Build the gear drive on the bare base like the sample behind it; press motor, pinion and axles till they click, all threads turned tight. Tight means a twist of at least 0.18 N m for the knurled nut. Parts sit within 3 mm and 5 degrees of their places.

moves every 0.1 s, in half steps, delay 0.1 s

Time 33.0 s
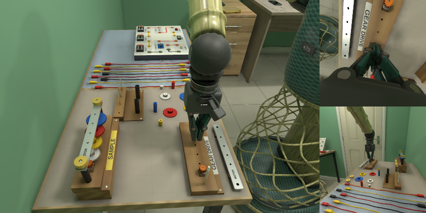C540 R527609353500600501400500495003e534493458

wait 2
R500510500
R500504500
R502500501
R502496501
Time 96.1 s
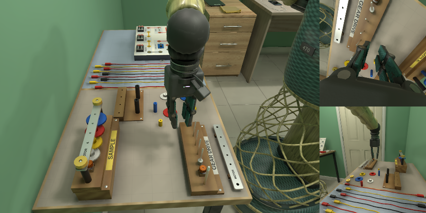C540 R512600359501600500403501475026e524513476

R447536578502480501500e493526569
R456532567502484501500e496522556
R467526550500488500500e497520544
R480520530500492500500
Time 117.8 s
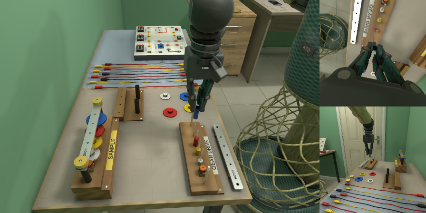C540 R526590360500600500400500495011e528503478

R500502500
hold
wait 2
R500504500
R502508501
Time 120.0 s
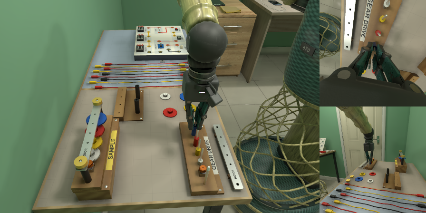C540 R526607360500600500400500495011e525512475

R500506500500500500512
hold
hold
hold
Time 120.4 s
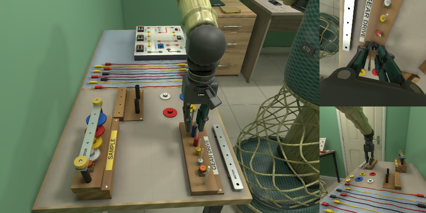C540 R526608360500600500400500495023e525512475

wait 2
R501484498
R501466498
R502442501e509470508
R499424504e511466514
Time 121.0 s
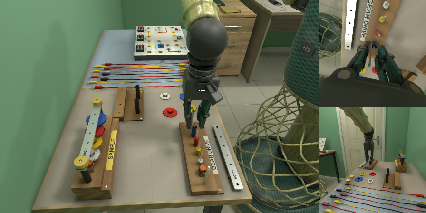C540 R526601360500600500400500495023e526508476

R495428516e511468524
R488448534500500500503e510476539
R478478562e505490563
R469502588e503504585
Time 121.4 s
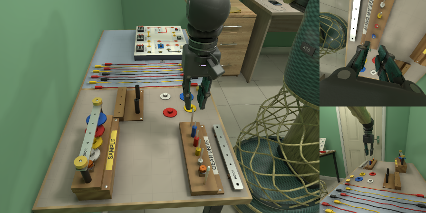C540 R524590368500600500400500495026e528503486

R465520600e504514593
R465530600e506520590
R466538596e509520584
R467542592e510524580
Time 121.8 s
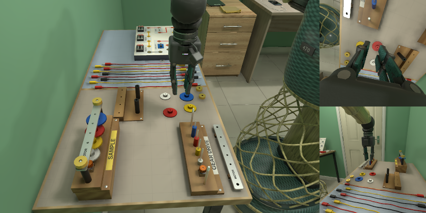C540 R516596390500600499400500495026e529507506

R468546593e511530579
R469546588e512530574
R475542575e512526561
R480534556502500501500e510520544
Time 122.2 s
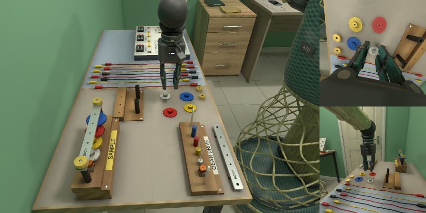C540 R509605409500600499400500495026e532513523

R487526535e506516528
R491516521
R498510509
R500506503
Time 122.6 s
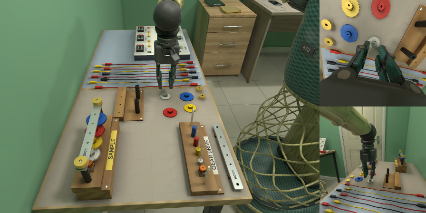C540 R507610415500600500400500495026e533516527

hold
hold
hold
R501508498
R500520500
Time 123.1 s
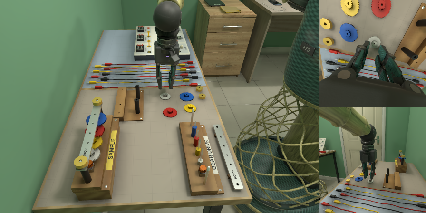C540 R507611415500600500400500495026e532516527

R498532499
R498536499
R500530500e494518498
R500518500e496518499
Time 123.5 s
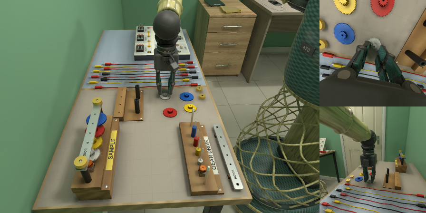C540 R507618415500600500400500495026e531519526

R500508500e498508499
R500502500
hold
R501500498500500500474
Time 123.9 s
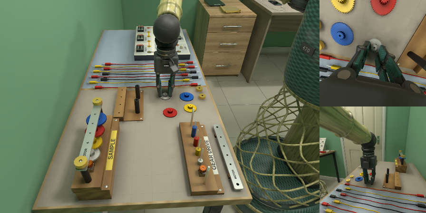C540 R507619415500600500400500495026e531520526

hold
hold
hold
hold
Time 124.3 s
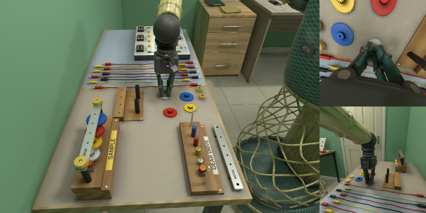C540 R507619415500600500400500495014e531520526

hold
R501486498
R502468494
R507446475e501474486
R512432453e497468466
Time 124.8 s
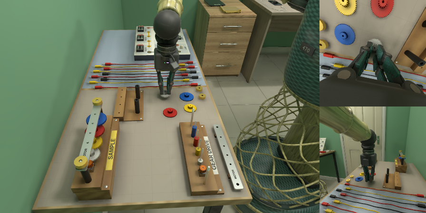C540 R508612412500600500400500495014e531517525

R517434431e492466447
R524442417e487468430
R526454408e486472422
R524460404e487476417
